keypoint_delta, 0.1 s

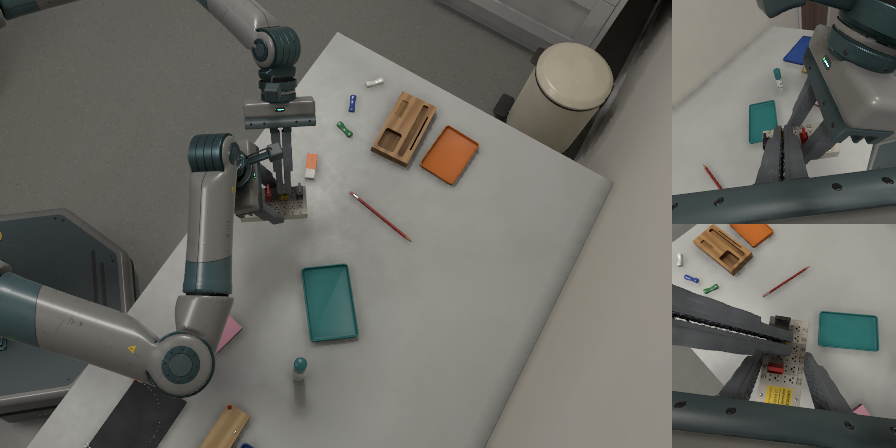R 8 1361 626, 40 91 11, 10 7 -99, 60. L 24 1311 636, 10 67 -74, -99 4 -10, 3. Camera 1527, 9 92 39, 100 -9 0

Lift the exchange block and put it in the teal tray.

R498494498503499493501499513 L499492498505502502496503501
